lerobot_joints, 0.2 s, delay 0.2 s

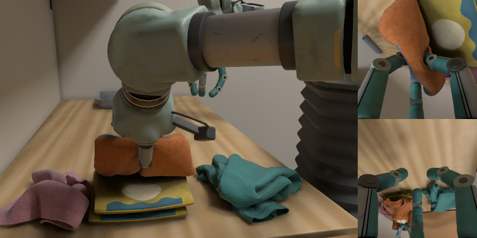R joints 92 26 -82 107 125 -105 -36, 477 -38 149, 8 18 -98, -87 50 2, 35, tips 0 -26 147, 22 13 146, -22 13 146. L joints 82 67 -87 88 -73 69 99, 543 313 114, 25 -67 -70, -24 65 -72, 6, tips 0 14 146, 9 -5 145, -6 -7 144. Torso joints 258. Base. Camera 393 818 289, 17 -96 -24, -99 -17 0
{"right_j1.pos": 92.5, "right_j2.pos": 25.9, "right_j3.pos": -82.0, "right_j4.pos": 106.6, "right_j5.pos": 124.7, "right_j6.pos": -105.2, "right_j7.pos": -35.9, "right_grip.pos": 25, "right_thumb_x.pos": 0.0, "right_thumb_y.pos": -25.6, "right_thumb_z.pos": 146.8, "right_index_x.pos": 22.3, "right_index_y.pos": 12.7, "right_index_z.pos": 146.3, "right_middle_x.pos": -22.3, "right_middle_y.pos": 12.6, "right_middle_z.pos": 146.4, "left_j1.pos": 82.3, "left_j2.pos": 66.9, "left_j3.pos": -86.6, "left_j4.pos": 87.8, "left_j5.pos": -72.6, "left_j6.pos": 68.8, "left_j7.pos": 99.5, "left_grip.pos": 4, "left_thumb_x.pos": 0.0, "left_thumb_y.pos": 13.6, "left_thumb_z.pos": 145.8, "left_index_x.pos": 9.2, "left_index_y.pos": -5.1, "left_index_z.pos": 144.5, "left_middle_x.pos": -5.5, "left_middle_y.pos": -6.9, "left_middle_z.pos": 144.0, "t1.pos": 257.6, "forward.pos": 0.0, "left.pos": 0.0, "turn_left.pos": 0.0}

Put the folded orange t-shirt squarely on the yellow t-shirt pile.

{"right_j1.pos": 92.5, "right_j2.pos": 25.9, "right_j3.pos": -82.0, "right_j4.pos": 106.6, "right_j5.pos": 124.7, "right_j6.pos": -105.2, "right_j7.pos": -35.9, "right_grip.pos": 25, "right_thumb_x.pos": 0.0, "right_thumb_y.pos": -25.5, "right_thumb_z.pos": 146.8, "right_index_x.pos": 22.3, "right_index_y.pos": 12.5, "right_index_z.pos": 146.3, "right_middle_x.pos": -22.5, "right_middle_y.pos": 12.8, "right_middle_z.pos": 146.5, "left_j1.pos": 75.1, "left_j2.pos": 68.7, "left_j3.pos": -83.7, "left_j4.pos": 85.2, "left_j5.pos": -63.4, "left_j6.pos": 65.4, "left_j7.pos": 90.1, "left_grip.pos": 0, "left_thumb_x.pos": 0.0, "left_thumb_y.pos": 0.9, "left_thumb_z.pos": 139.1, "left_index_x.pos": -5.1, "left_index_y.pos": 2.9, "left_index_z.pos": 134.9, "left_middle_x.pos": 6.7, "left_middle_y.pos": 3.6, "left_middle_z.pos": 134.7, "t1.pos": 257.6, "forward.pos": 0.0, "left.pos": 0.0, "turn_left.pos": 0.0}
